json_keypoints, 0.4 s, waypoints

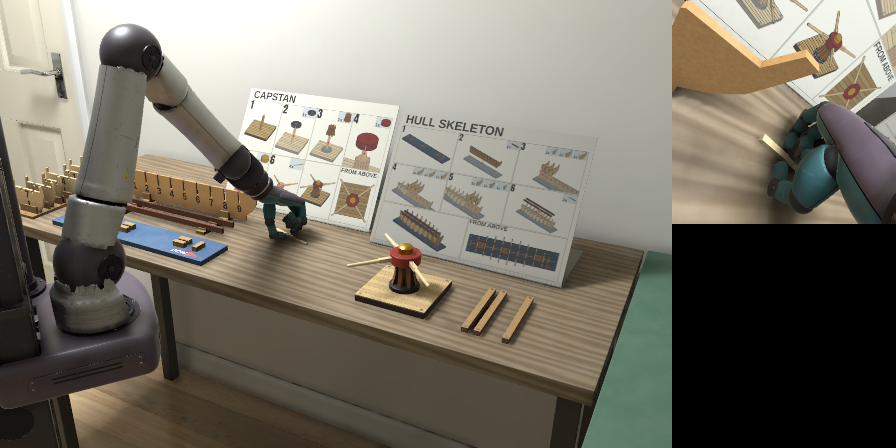R 500 215 798, 9 -24 -97, 94 33 0, 9, tips 18 30 107, 18 64 108, 6 43 74, -10 40 66, -21 39 60. Base. Camera 4 -1102 1439, 39 83 -40, 91 -43 -1
{"arm": {"points": [489.3, 243.6, 914.1, 486.1, 210.0, 798.0, 513.2, 219.7, 798.0], "thumb": [17.9, 29.8, 106.6], "index": [17.7, 64.1, 108.0], "middle": [6.4, 43.2, 73.7], "ring": [-10.0, 40.4, 66.1], "little": [-21.3, 38.9, 59.5]}, "base": [0.0, 0.0, 0.000]}

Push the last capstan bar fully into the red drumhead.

{"arm": {"points": [489.6, 243.5, 911.2, 489.6, 211.0, 795.2, 510.5, 218.5, 795.2], "thumb": [17.9, 34.8, 106.4], "index": [18.8, 59.6, 108.2], "middle": [6.4, 43.3, 73.9], "ring": [-10.0, 40.4, 66.2], "little": [-21.1, 39.2, 59.1]}, "base": [0.0, -0.1, 0.000]}
